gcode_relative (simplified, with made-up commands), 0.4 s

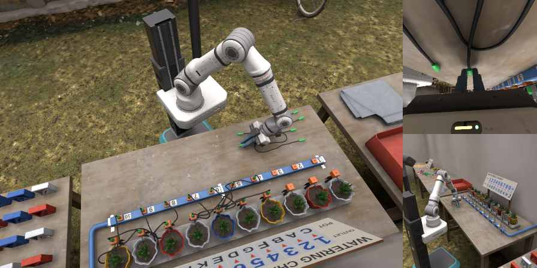R 469 58 27, -26 -66 -71, 93 -36 -1, 11. Base. Camera 802 -364 969, -45 26 -85, 56 83 -5

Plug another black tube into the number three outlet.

G91 G1 X5.4 Y18.2 Z88.6 A10.5 B-4.5 C-15.4 S0.4
